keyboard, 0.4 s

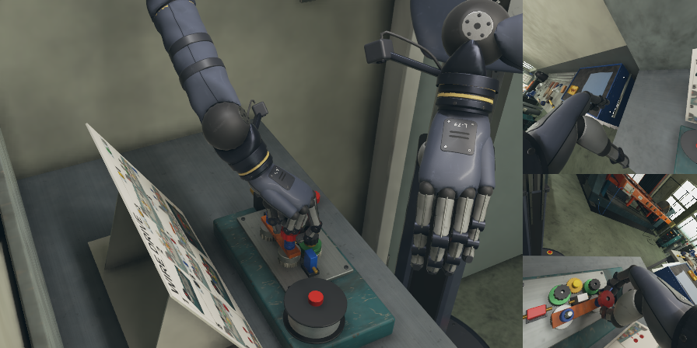R 52 735 778, 0 100 0, 94 0 -34, 26, tips 14 26 124, 23 67 125, 6 67 125, -10 42 56, -22 42 51. L 193 501 538, 0 100 0, 26 0 97, 96, tips 15 12 123, 21 -106 124, 4 -106 125, -13 -107 122, -28 -104 102. Camera 1739, 0 62 78, 100 0 0

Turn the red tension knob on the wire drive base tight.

R> f1 q12 x2 thumb -4 -20 5 index 1 11 3 middle 0 8 2
